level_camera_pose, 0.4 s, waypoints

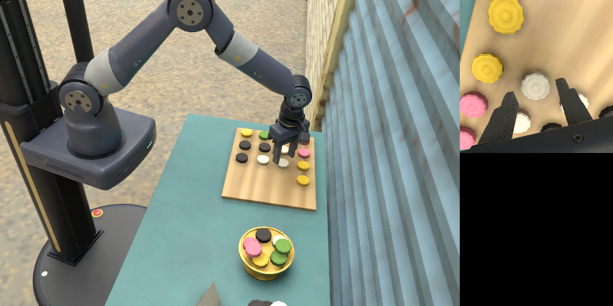R 199 740 849, -1 100 1, -84 0 -55, 47. Base. Camera 792, 3 65 75, 100 -5 0
R550685462499600501416500445047 B500500500

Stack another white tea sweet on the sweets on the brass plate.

R550690462500600500416500446044 B500501500
